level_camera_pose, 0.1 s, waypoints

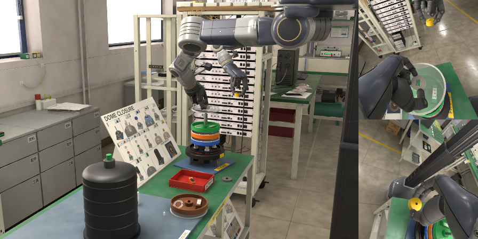R 274 324 1762, 0 100 0, 71 0 -70, 24, tips 15 25 124, 24 63 125, 6 64 125, -10 43 56, -22 42 51. L 115 361 1591, 36 93 -7, -21 0 -98, 19, tips 17 -23 106, 17 -69 108, 6 -44 66, -10 -42 59, -21 -40 53. Base. Camera 611, 0 25 97, 100 0 0
R568581690500600500571500430024t500500500i500500500m500500500r500500500l500500500 L529590648536593493479500402019t500500500i500500500m500500500r500500500l500500500 B500500500

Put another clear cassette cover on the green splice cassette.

R568581691500600500571500430009t502517496i498489496m500494498 L529592648537593492479500402015t500498499i500504498r500500499l501501500
